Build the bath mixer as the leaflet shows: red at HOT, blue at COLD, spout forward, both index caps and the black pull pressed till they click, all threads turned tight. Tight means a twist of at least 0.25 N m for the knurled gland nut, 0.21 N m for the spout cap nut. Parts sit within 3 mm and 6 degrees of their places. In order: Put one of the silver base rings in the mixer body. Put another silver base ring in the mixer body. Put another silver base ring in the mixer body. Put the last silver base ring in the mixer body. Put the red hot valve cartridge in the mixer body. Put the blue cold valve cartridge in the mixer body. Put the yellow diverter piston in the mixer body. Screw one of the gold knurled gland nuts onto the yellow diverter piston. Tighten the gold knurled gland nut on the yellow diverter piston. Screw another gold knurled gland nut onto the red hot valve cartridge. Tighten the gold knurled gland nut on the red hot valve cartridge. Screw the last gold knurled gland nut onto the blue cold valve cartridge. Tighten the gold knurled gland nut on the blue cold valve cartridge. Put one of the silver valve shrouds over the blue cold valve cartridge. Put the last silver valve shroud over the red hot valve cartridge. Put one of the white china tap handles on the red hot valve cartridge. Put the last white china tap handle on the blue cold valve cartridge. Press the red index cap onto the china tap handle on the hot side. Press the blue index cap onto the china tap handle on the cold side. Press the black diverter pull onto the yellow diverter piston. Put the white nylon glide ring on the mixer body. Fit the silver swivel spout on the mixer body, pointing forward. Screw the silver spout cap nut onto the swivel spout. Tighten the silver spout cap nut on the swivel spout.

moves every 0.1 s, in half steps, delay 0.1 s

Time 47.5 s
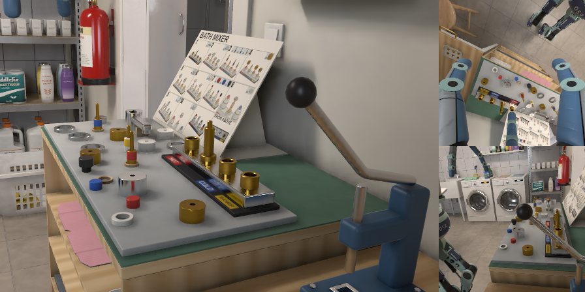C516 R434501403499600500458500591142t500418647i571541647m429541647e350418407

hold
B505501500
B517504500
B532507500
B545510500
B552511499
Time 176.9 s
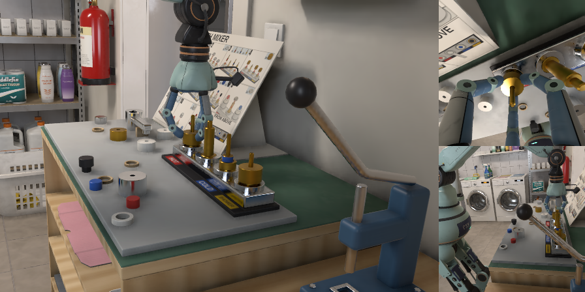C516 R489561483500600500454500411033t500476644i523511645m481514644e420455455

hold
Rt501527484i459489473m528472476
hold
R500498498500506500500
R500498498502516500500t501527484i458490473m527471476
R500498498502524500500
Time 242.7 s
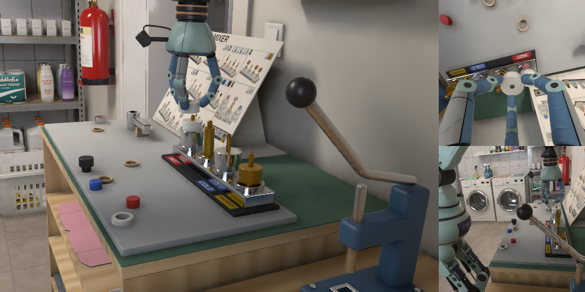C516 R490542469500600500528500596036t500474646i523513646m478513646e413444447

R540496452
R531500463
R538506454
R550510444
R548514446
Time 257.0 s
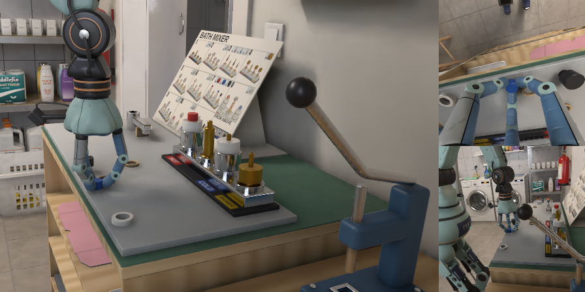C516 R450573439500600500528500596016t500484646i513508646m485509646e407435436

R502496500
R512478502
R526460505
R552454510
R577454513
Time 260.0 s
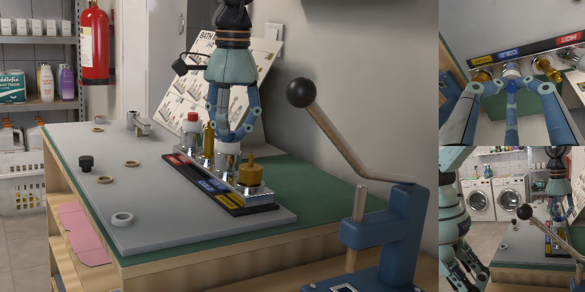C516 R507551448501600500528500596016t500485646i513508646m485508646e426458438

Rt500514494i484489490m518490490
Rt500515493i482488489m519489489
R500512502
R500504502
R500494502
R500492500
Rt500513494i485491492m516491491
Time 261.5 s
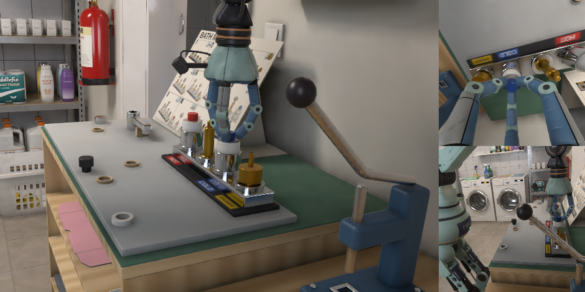C516 R507550449500600500528500596020t500482647i515509647m483509647e426457438

Ri503501500m499500500
Rt500499500
Ri502501501m500500501
hold
Rt500499500
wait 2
R500476500
R498456502t500495501i505503500m495503500
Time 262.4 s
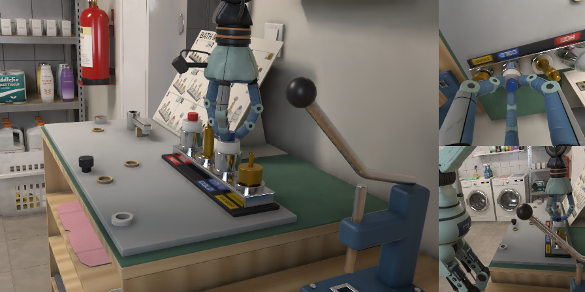C516 R507550449500600500528500596027t500478646i519511647m481511647e426457438

R488462502
R474482505t500496500
R452494508
R430506511
R416518513
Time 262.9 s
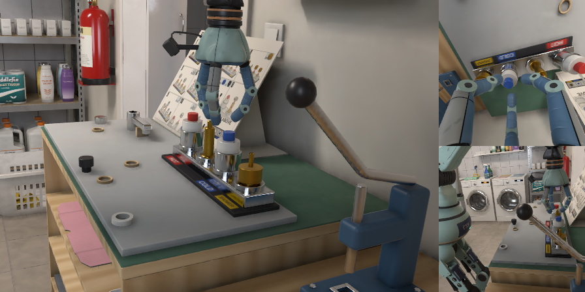C516 R501543450500600500528500596038t500474647i523513647m477513647e420450439

R409526516
R405530516
R407532516
R407532518
R405532516
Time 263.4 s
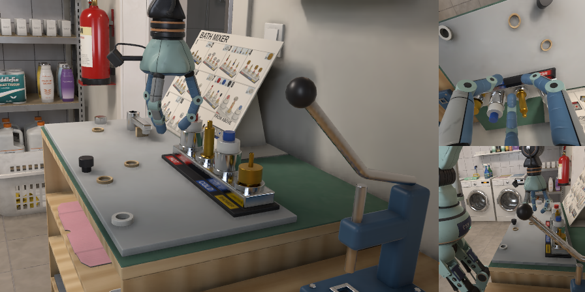C516 R477550454501600500528500596038t500473646i524513647m476513647e407436440

R405530516
R405530516
R405532516
R413530516
R432526513
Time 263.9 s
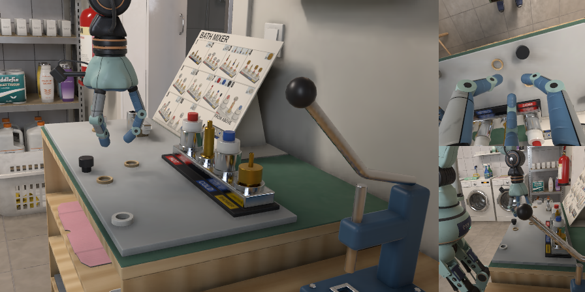C516 R451559459501600500528500596038t500473646i524513647m476513647e397430442

R456520508
R478510503
hold
R500500500
hold
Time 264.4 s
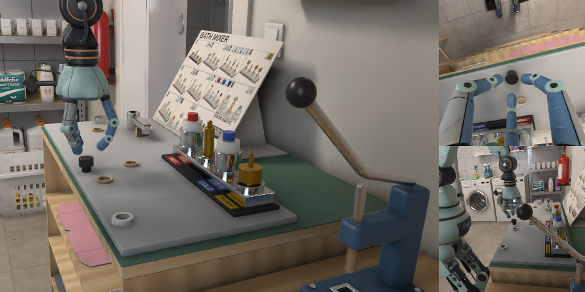C516 R440563461500600500528500596038t500473646i524513647m476513647e394428444

R502502500
R500516500
R500530500t500505500i495497500m505498500
R500532500
R500528500i495497500m504498500
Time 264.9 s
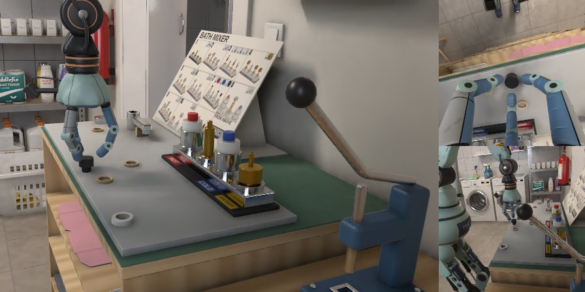C516 R440567461500600500528500596034t500476646i522512647m478513647e397430445

R500516500t500505500i495497500m504497500
Ri495497500m504497500
Rt500505500i495497499m504497500
Rt500503499i495497498m504498498
Rt500509495i487493492m512493493
Rt500515492i479488487m520489488
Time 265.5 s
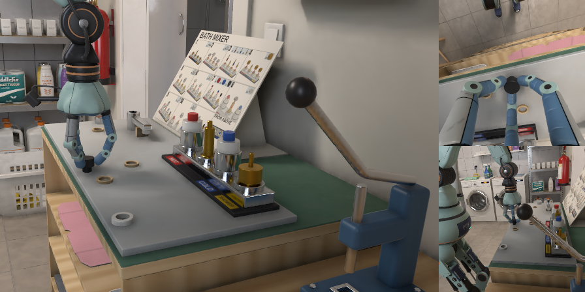C516 R440570461500600500528500596024t500480647i517510648m482510647e400432446

Rt500517491i478487486m521488487
Ri479488487
hold
hold
R510482496
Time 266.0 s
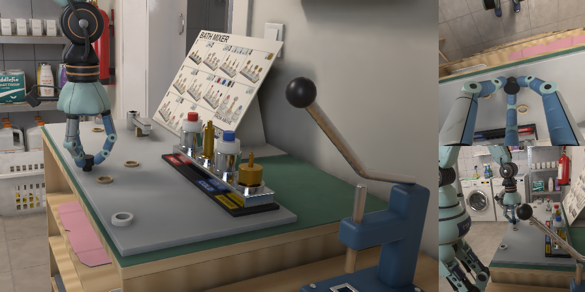C516 R440570461500600500528500596021t500482646i516509646m483509646e400432446

R526464489
R551464480
R575472473
R589474468
R591474466
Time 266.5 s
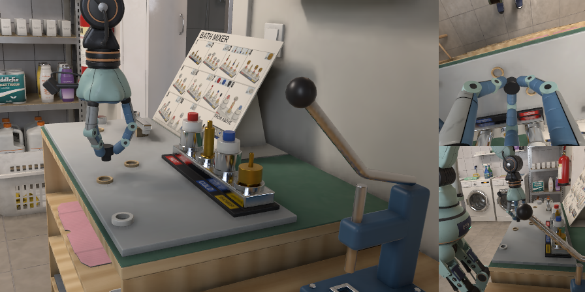C516 R453562456500600500528500596021t500482646i516509646m483509646e400431442

R589472464
R589472466
R591474466
R591474466
R589474466
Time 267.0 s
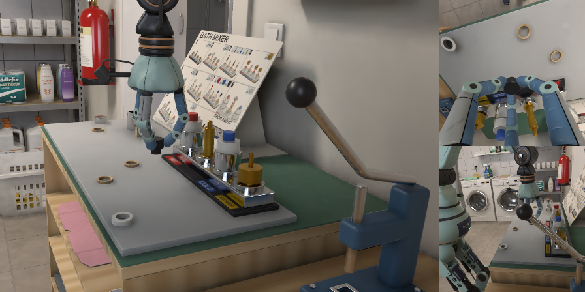C516 R477555446500600500528500596021t500482646i516509646m483509646e409437438

R589472466
R591474466
R587474468
R585474469
R581476471
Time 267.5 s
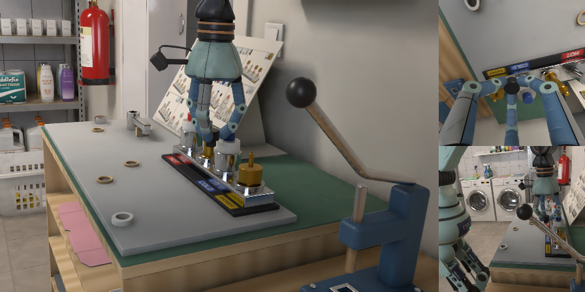C516 R501547437499600500528500596021t500482646i516509646m483509646e421449433

R565484475
R543492484
R532500489
R524508491
R516508493
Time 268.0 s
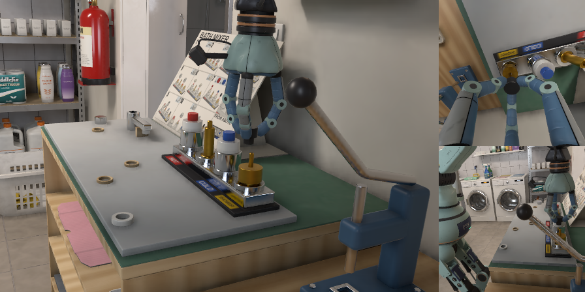C516 R515545432500600500528500596021t500482646i516509646m483509646e430463430

hold
hold
hold
R496508500
R494516500
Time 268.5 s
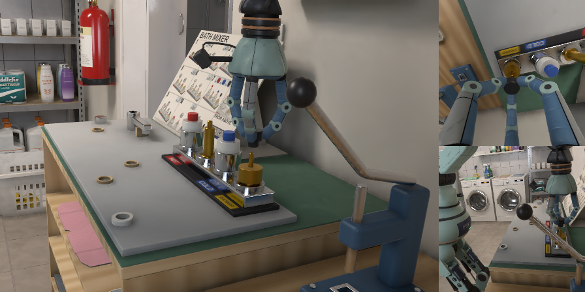C516 R517545431500600500528500596021t500482646i516509646m483509646e431465430

R496518500
R500518500
R500526500
R500532500i480487487
R500532500t500514494i483489490m517491491
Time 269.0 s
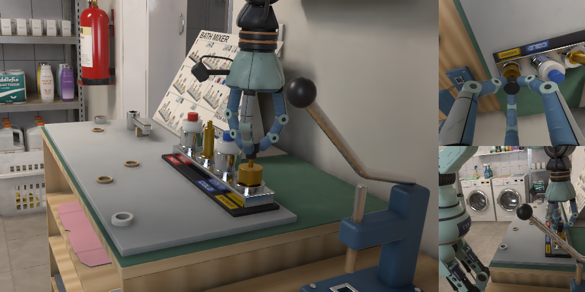C516 R516551431500600500528500596021t500482646i516509646m484509646e432466430

R498528500t500515492i481488488m519490489
R498518500t500516492i480487488m520489489
hold
hold
R498514500
R498516500
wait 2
R498504500
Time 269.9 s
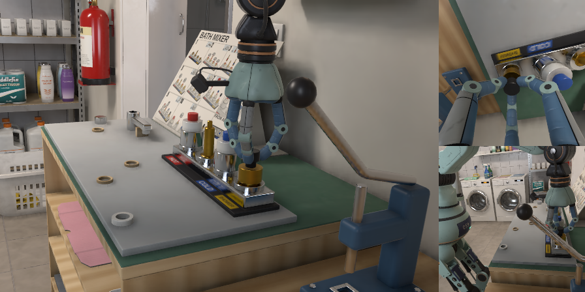C516 R516555431501600500528500596021t500482645i515509646m483510646e433467430

R498494500
R498494500
hold
Rm521488488
hold
Rt500512495i485490492m516491492
Rt500504499i495497498m506497498
Rt500499500i501500500m499501500
Rt500497500i503501500m497502500
